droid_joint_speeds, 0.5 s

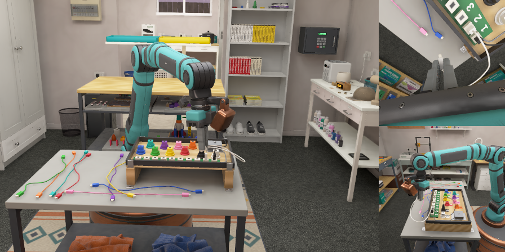R joints -48 18 76 3 80 -33, 587 610 170, 2 10 -99, -99 15 -1, 8. Camera 1610 1023 568, -87 -39 -29, -42 91 2

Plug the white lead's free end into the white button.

[-0.22, -0.41, 0.55, -0.33, -0.92, 1.20, 1.00]
